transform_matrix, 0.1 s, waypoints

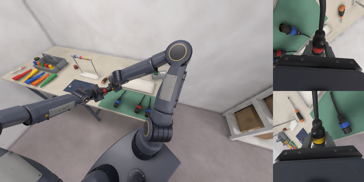R 505 -197 982, 55 5 -84, -84 6 -54, 40. L 520 -127 969, 39 -63 -67, 82 -9 56, 36. Camera 30 -49 1530, 47 -38 -79, -63 -78 0
right matrix: -0.023 -0.837 0.547 0.505 -0.997 0.058 0.046 -0.197 -0.071 -0.545 -0.836 0.982; gripper: 0.040
left matrix: 0.412 0.825 0.387 0.520 0.772 -0.090 -0.629 -0.127 -0.484 0.558 -0.674 0.969; gripper: 0.036

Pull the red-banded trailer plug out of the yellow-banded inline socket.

right matrix: -0.038 -0.837 0.546 0.504 -0.998 0.059 0.022 -0.208 -0.050 -0.544 -0.838 0.981; gripper: 0.030
left matrix: 0.338 0.843 0.419 0.523 0.794 -0.016 -0.607 -0.112 -0.505 0.538 -0.675 0.963; gripper: 0.027
